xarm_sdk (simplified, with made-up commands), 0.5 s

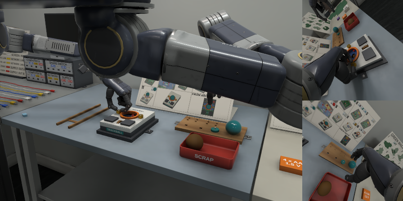R 458 -293 153, 0 0 -100, 100 0 0, 63, tips 15 8 124, 24 85 125, 7 86 126, -10 40 66, -21 40 59. L 427 43 49, 0 0 -100, -9 100 0, 5, tips 17 -32 106, 19 -61 107, 7 -44 69, -10 -41 61, -21 -40 56. Base. Camera -270 -466 382, 83 45 -32, 48 -88 0
right.set_servo_cartesian([457.7, -293.0, 153.0, -180.0, 0.0, 90.3])
right.set_gripper_position(555)
right.move_thumb(14.8, 7.7, 124.4)
right.move_index(24.0, 85.2, 125.4)
right.move_middle(6.6, 85.6, 125.6)
right.move_ring(-10.1, 40.4, 66.1)
right.move_little(-21.1, 39.5, 59.3)
left.set_servo_cartesian([427.5, 43.0, 48.6, -180.0, -0.2, -174.7])
left.set_gripper_position(44)
left.move_thumb(17.1, -32.3, 106.0)
left.move_index(18.6, -60.7, 107.2)
left.move_middle(6.6, -43.9, 69.1)
left.move_ring(-9.7, -41.0, 61.5)
left.move_little(-21.4, -40.1, 55.6)
base.move(0.0, 0.0, 0.0)

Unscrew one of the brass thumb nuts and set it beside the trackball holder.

right.set_servo_cartesian([458.2, -293.6, 152.5, -179.9, 0.0, 90.3])
right.move_thumb(14.8, 7.8, 124.4)
right.move_index(23.9, 85.1, 125.4)
right.move_middle(6.7, 86.2, 125.5)
right.move_ring(-10.2, 40.4, 65.7)
right.move_little(-21.5, 39.5, 58.7)
left.set_servo_cartesian([425.4, 45.3, 45.9, -180.3, -0.4, -137.3])
left.set_gripper_position(12)
left.move_thumb(17.7, -34.0, 104.9)
left.move_index(19.2, -56.4, 105.8)
left.move_middle(6.6, -43.9, 69.0)
left.move_ring(-9.8, -41.2, 61.8)
left.move_little(-21.2, -40.2, 55.6)
base.move(-0.2, 0.0, 0.0)
